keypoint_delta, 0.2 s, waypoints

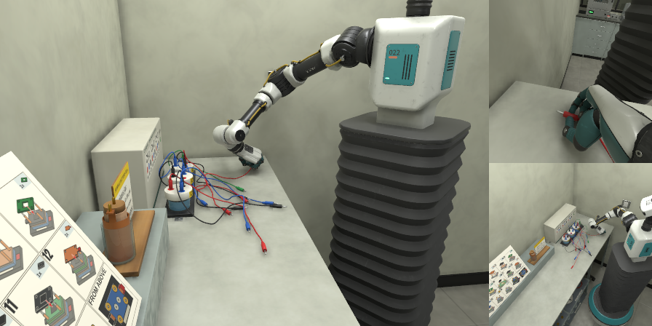R 32 501 1405, 2 88 48, 100 0 -4, 0, tips 18 35 106, 19 55 108, 7 44 64, -10 41 57, -22 41 51. Base. Camera 512, 0 33 95, 100 0 0

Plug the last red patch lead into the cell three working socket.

R500476491498492514498493514t501511494i503488492m500501498r500500499l500501499 B500500500
